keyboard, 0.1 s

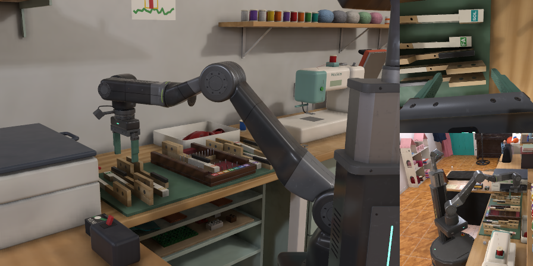R -241 391 1310, -1 100 0, -63 -1 78, 103. Base. Camera 469, 0 24 97, 100 0 0

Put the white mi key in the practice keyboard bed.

> f6
